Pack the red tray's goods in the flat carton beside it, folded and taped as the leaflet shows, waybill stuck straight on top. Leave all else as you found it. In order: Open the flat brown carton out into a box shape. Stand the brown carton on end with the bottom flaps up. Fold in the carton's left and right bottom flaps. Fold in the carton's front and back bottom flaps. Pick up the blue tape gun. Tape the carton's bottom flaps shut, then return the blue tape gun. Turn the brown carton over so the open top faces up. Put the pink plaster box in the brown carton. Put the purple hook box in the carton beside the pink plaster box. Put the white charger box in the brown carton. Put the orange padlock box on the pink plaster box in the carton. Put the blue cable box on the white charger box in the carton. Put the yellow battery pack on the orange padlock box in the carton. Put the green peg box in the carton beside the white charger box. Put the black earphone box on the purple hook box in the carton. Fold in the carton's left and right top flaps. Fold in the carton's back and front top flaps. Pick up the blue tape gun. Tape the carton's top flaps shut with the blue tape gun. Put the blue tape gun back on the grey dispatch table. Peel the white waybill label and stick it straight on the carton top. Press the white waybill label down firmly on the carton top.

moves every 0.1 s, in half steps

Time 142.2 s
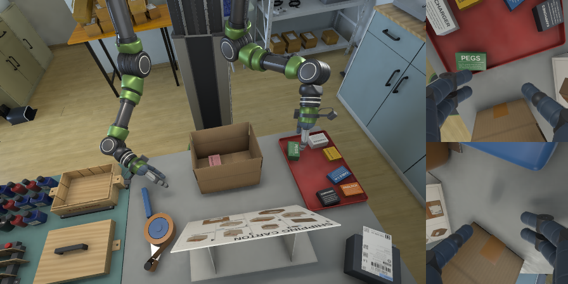C552 R429693351561577481453555569060t500460646i512538647m488538646e411615443 L568661370504600494478495403062t500540645i512461647m488461646e513614456

L616556562505454504500
L612562568505456504500
L604566572505460504500
L598568578505464504500
L587570579506468502500
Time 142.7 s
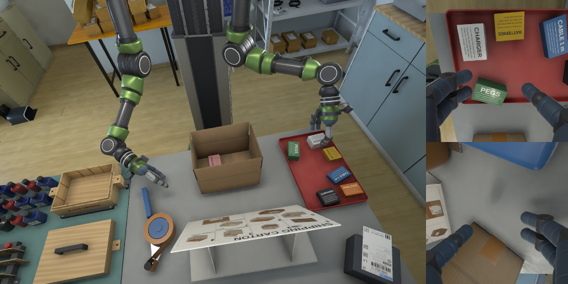C552 R429693351561577481452555569060t500460646i512538647m488538646e411615443 L590674384501600498507498400062t500540645i512461647m488461646e515615449

L577568578504472501500
L558558565504478501500
L542542550502484501500
L523526531
hold
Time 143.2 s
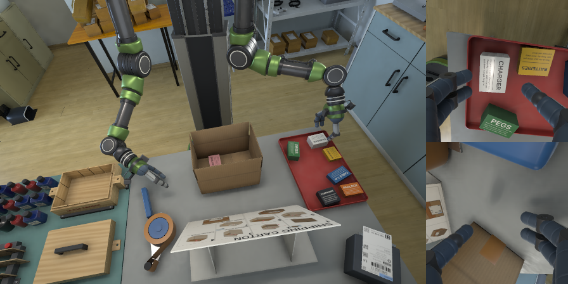C552 R429693351561577481452555569060t500460646i512538647m488538646e411615443 L600684395500600499520499402062t500540645i512461647m488461646e518615445

hold
hold
hold
L499510502t500497500i500502500m500502500
L499524502t500490499i500508499m500507499
L501544503t500496500i500503500m500503500
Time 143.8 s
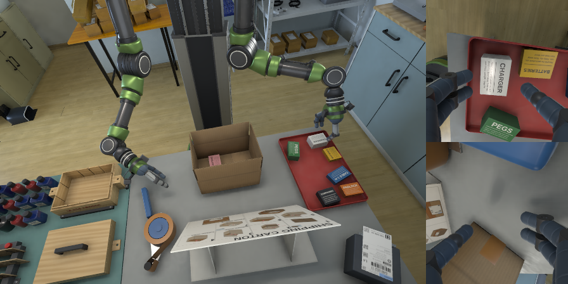C552 R429693351561577481452555569060t500460646i512538647m488538646e411615443 L600686395500600500520500402058t500538645i512463647m488463646e518615445

L501556503500498500500t500489498i500509499m500509499
L499558502t500503501i500498501m500498501
L499552502i500498500
L499536502m500496501
L499522502t500496500i500505500m500505500
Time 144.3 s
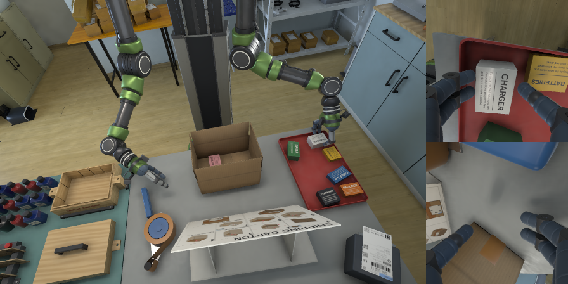C552 R429693351561577481452555569060t500460646i512538647m488538646e411615443 L601696395500600500521500402055t500536646i512464647m488464647e521616444

L499510502t500495500i500501500m500505500
Lt500495500i500499500m500505500
L499500502t500497499i500502499
Lt500490497i500509498m500508498
Lt500483495i500515497m500514497
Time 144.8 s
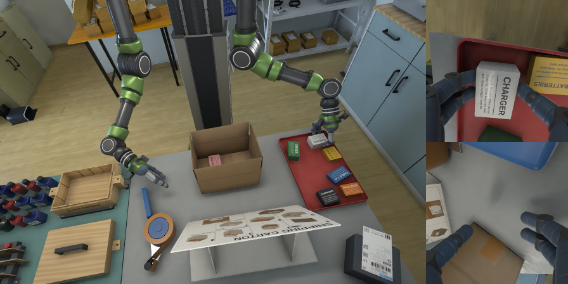C552 R429693351561577481452555569060t500460646i512538647m488538646e411615443 L601698395500600500521500402046t500531645i512468646m488468647e521616444

L499498502t500480494i500516497m500517496
L499488502
L499472502500502500500t500483495
L497446501500508500500t500484496i500513498m500515497
L491420501500516500500t500485497m500514497
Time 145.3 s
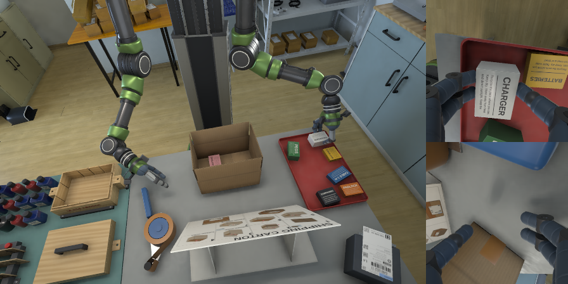C552 R429693351561577481452555569060t500460646i512538647m488538646e411615443 L600693395500600500518500402044t500530645i512469646m488468647e520616444

L482396498500530500500t500486497i500512498m500513497
L470382496500542500500
L454376492500554500500t500487497i500511498m500512498
L438380489500562500500
L420390485501566503500t500488497i500510498m500511498
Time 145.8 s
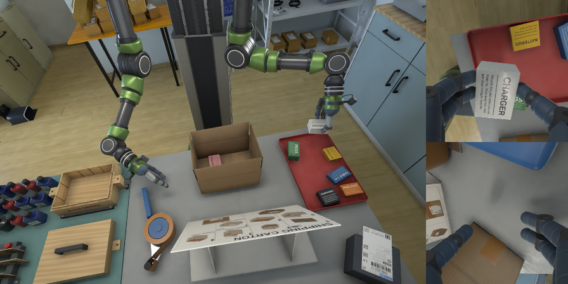C552 R429693351561577481452555569060t500460646i512538647m488538646e411615443 L592669393501600500485500401045t500530645i512469646m488468647e516615446

L407398482501566503500
L395410480501566503500
L386420480499564502500
L379430477499562502500
L375438476499560502500
